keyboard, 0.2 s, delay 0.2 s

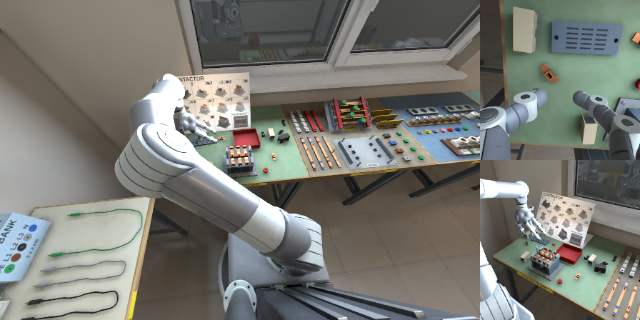R -243 605 520, 3 100 0, 98 -3 19, 35, tips 0 -30 176, 30 124 157, 0 28 178, -30 122 159. Base. Head -3 56. Camera 702, 0 83 56, 100 0 0

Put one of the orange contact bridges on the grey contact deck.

> a1 f10
